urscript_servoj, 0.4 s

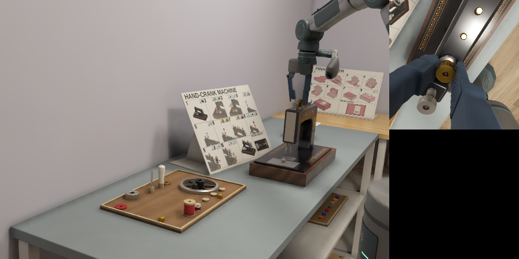R joints 64 30 85 0 65 -144, 293 -534 253, 0 1 -100, -99 17 0, 23. Torso joints 167. Base. Camera 498 1157 521, 10 -97 -23, -99 -11 5
servoj([1.1140, 0.5232, 1.4808, 0.0009, 1.1412, -2.5130])
rq_move(191)
set_torso([0.167])
set_base([0.000, 0.000, 0.0000])

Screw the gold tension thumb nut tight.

servoj([1.0998, 0.5087, 1.5031, 0.0021, 1.1315, -1.5756])
rq_move(202)
set_base([0.000, 0.000, -0.0001])
